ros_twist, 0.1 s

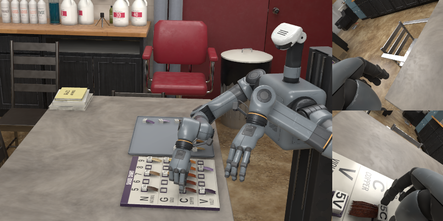R 536 169 795, 1 3 -100, 56 83 3, 13, tips 16 27 123, 25 68 125, 6 45 64, -14 43 57. L 434 443 1003, 0 0 -100, -71 -70 0, 96, tips 17 13 122, 29 -106 123, 6 -107 125, -18 -107 121. Base. Camera 944 1599 1633, -22 -91 -34, -97 22 2

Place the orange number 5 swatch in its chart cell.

right_twist: {linear: {x: 0.009, y: 0.022, z: 0.064}, angular: {x: 0.00, y: 0.00, z: 0.00}}
right_gripper: {position: 0.019}
right_thumb: {thumb_x: 0.000, thumb_y: -0.060, thumb_z: 0.001}
right_index: {index_x: 0.000, index_y: 0.036, index_z: -0.001}
right_middle: {middle_x: 0.000, middle_y: 0.004, middle_z: 0.017}
right_ring: {ring_x: -0.001, ring_y: -0.011, ring_z: 0.010}
left_twist: {linear: {x: 0.000, y: 0.000, z: 0.000}, angular: {x: 0.00, y: 0.00, z: 0.00}}
left_gripper: {position: 0.096}
left_thumb: {thumb_x: 0.000, thumb_y: 0.000, thumb_z: 0.000}
left_index: {index_x: 0.000, index_y: 0.000, index_z: 0.000}
left_middle: {middle_x: 0.000, middle_y: 0.000, middle_z: 0.000}
left_ring: {ring_x: 0.000, ring_y: 0.000, ring_z: 0.000}
cmd_vel: {linear: {x: 0.000, y: 0.000}, angular: {z: 0.00}}
